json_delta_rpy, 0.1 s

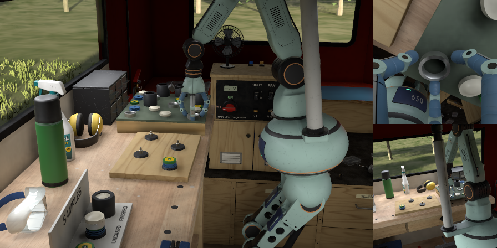R 331 57 75, 0 -1 -100, 4 -100 1, 54, tips 0 -35 147, 30 18 147, -30 18 147. Base. Camera 184 1693 609, 10 -94 -33, -99 -11 0

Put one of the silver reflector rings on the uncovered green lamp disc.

{"arm": {"grip": 0.31}}
